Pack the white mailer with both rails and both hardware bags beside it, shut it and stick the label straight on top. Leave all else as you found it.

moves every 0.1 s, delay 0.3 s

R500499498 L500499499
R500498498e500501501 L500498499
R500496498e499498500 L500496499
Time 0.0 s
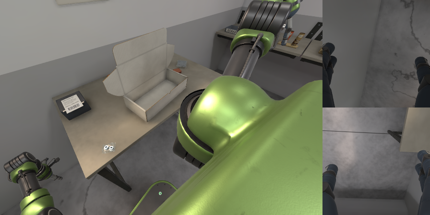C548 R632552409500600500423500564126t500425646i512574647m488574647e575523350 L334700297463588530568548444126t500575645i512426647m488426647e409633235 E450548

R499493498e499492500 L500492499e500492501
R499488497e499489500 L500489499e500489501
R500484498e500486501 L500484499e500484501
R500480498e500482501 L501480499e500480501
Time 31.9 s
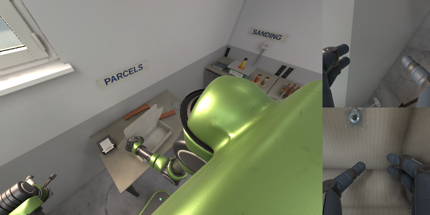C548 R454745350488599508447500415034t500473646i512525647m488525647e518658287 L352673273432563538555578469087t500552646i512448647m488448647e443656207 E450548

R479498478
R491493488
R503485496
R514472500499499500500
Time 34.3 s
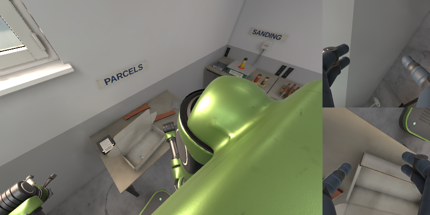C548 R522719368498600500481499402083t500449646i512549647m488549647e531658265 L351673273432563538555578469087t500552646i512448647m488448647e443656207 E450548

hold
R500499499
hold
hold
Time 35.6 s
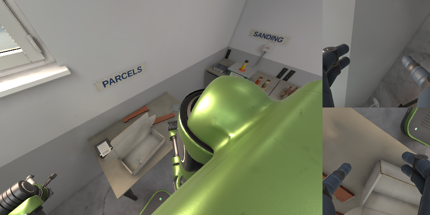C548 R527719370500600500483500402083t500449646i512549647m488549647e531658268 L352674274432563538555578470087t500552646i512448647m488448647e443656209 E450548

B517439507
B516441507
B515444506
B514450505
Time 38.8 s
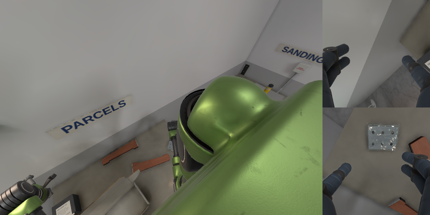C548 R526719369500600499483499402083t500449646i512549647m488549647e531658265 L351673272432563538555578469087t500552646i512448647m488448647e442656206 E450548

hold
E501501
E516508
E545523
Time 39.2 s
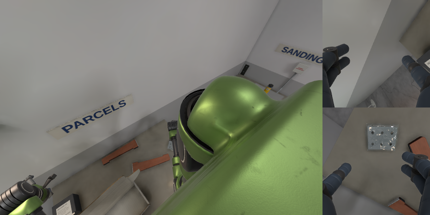C548 R526719369500600500483500402083t500449646i512549647m488549647e531658266 L352673273432563538555578469087t500552646i512448647m488448647e443656208 E450548

E579541
E606556
E616561
E607556
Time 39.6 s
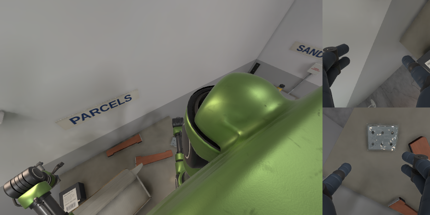C552 R547717365500600500468500405083t500449646i512549647m488549647e536656263 L359672296439563547550578462087t500552646i512448647m488448647e440655217 E458553

E580542
hold
hold
hold
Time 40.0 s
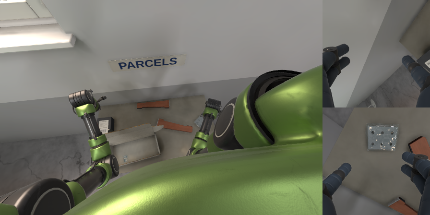C566 R602713337500600500430500429083t500449646i512549647m488549647e547652249 L403668356466563570528578444087t500552646i512448647m488448647e441651251 E484567

hold
hold
hold
hold
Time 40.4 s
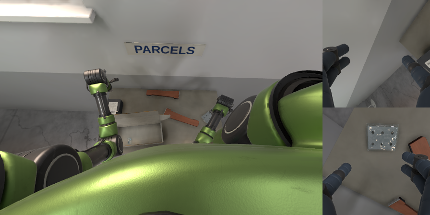C568 R609712330499600500425500434083t500449646i512549647m488549647e548652247 L412667364471563572524578442087t500552646i512448647m488448647e442650256 E488569

R491501499499498500500 L502496491501500500500
R480503500497496499500 L504492482503500501500
R464507501495494498500 L506487467505500501500
R451510502493492497500 L508482456508500502500
R442513502493490496500 L510479447509500502500
R439514503493490495500 L511477444510499503500
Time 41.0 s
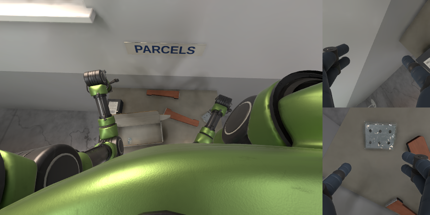C568 R603714330501600497427498431083t500449646i512549647m488549647e548651245 L413665359470561573523579444087t500552646i512448647m488448647e443651250 E488569

R438516501494490495500 L511477445510499503500
R438516501495489496500 L511478449509499503500
R437516498497489497500 L509481459507500502500
R437514496499488498500 L506486470505500501500
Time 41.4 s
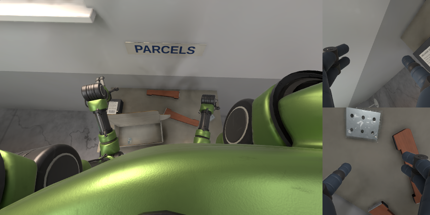C568 R586718332506599490434496425083t500449646i512549647m488549647e550651241 L416659344469553579522585451087t500552646i512448647m488448647e447652236 E488569

R438512490501486500500 L503492482
R441509485503485503500
R449506479505484507500 L500498497501500500500
R460503477507484510500
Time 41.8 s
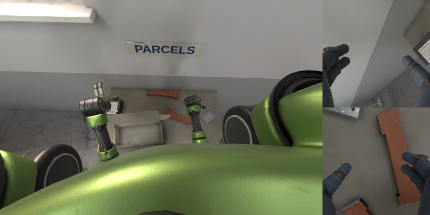C568 R562723331513598488447497415083t500449646i512549647m488549647e558650239 L419652331467546583520589459087t500552646i512448647m488448647e451651217 E488569

R474504479507487511500
R485505484506490511500
R494504490504494507500
R498502496502497504500
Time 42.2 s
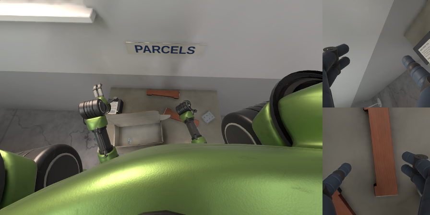C568 R547725324506600497463499407083t500449646i512549647m488549647e565648231 L419652330467545583520589459087t500552646i512448647m488448647e452650216 E488569

hold
R499500500
hold
hold
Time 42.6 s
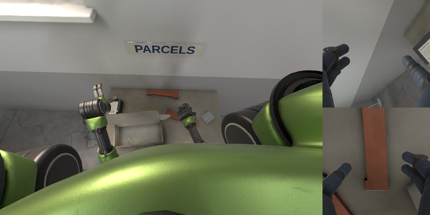C568 R546726322500600500468500405083t500449646i512549647m488549647e566646227 L419652330467545583520589459087t500552646i512448647m488448647e452650217 E488569

R501508499t500501500i500499500m500499500
R501517500t500508500i500493500m500494500
R501528501t500501500i500498500m500499500
R500533501500499500500t500509500i500492500m500492500
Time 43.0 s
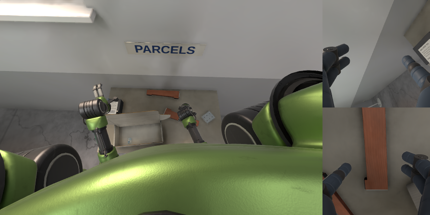C568 R545727322500600500468500405083t500449646i512549647m488549647e566646227 L419652330467545583520589459087t500552646i512448647m488448647e452650216 E488569

R500534501t500499500i500501500m500501500
R500531500m500501500
R500526500
R501521499
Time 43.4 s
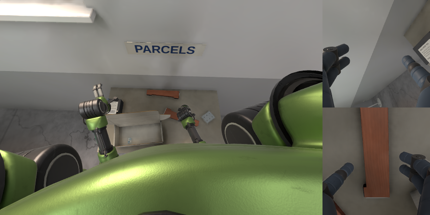C568 R546737322500600500469500405071t500456646i512544647m488544647e564648230 L419652330467545583520589459087t500552646i512448647m488448647e452650216 E488569

R500513499
hold
hold
hold
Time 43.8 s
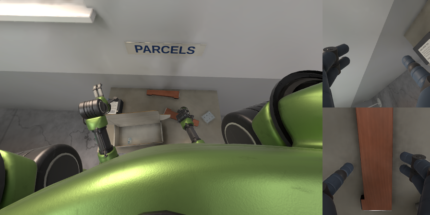C568 R546745322500600500469500405077t500453646i512546647m488547647e563649233 L419652330467545583520589459087t500552646i512448647m488448647e452650216 E488569

hold
R501502499
R501504499
R500506499
R500507500
R500507500
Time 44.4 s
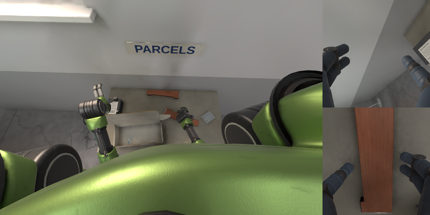C568 R546746322500600500469500405077t500453646i512546647m488547647e563649233 L419652330467545583520589459087t500552646i512448647m488448647e452650216 E488569

R500506500
R500506499
R500500499
hold
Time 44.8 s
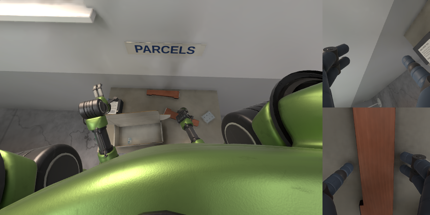C568 R546748322500600500469500405077t500453646i512546647m488547647e563649235 L419652330467545583520589459087t500552646i512448647m488448647e452650216 E488569

Ri500501500
hold
hold
hold
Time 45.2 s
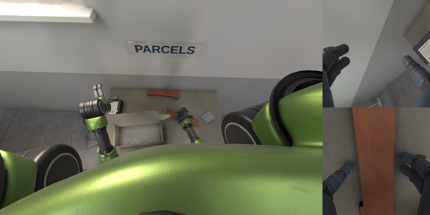C568 R546748322500600500469500405077t500452646i512546647m488547647e563649235 L419652330467545583520589459087t500552646i512448647m488448647e452650216 E488569

Rt500502500i500497500m500498500
Rt500504500i500495500m500495500
R501500500
Rt500504500i500495500m500495500
Rt500504500i500495500m500495500
R500500500t500505500i500495500m500495500
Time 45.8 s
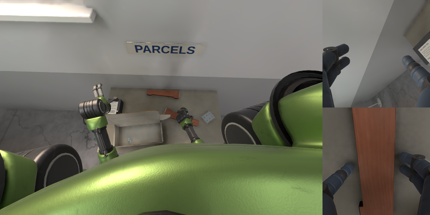C568 R546748322500600500469500405072t500455646i512543647m488544647e563649235 L419652330467545583520589459087t500552646i512448647m488448647e452650216 E488569

Ri500495500m500495500
Rt500505500i500495500m500495500
Rt500505500i500495500m500495500
Rt500505500i500495500m500495500
